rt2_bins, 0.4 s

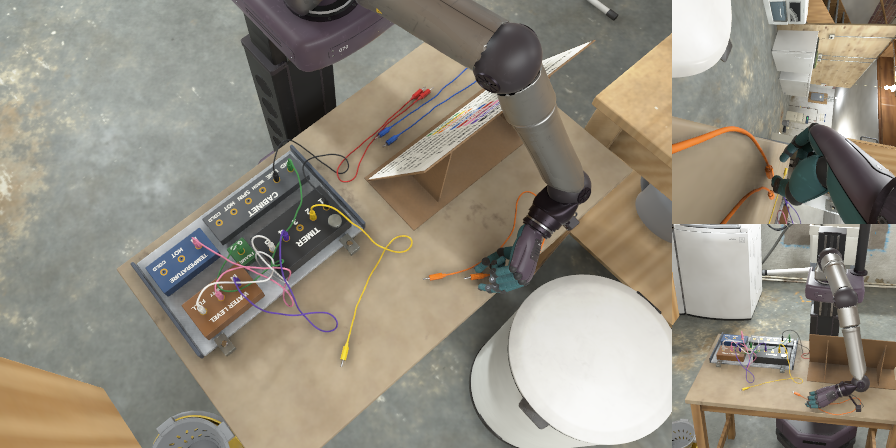R 571 -28 12, -43 -70 -58, 83 -56 6, 11, tips 14 28 124, 15 66 126, 6 44 74, -10 40 66, -21 39 59. Base. Camera 698 -431 1149, -33 20 -92, 63 78 -5

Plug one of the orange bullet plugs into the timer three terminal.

0 128 128 127 128 128 131 225 128 128 128 128 128 128 128 128 128 128 128 128 128 128 128 128 128 128
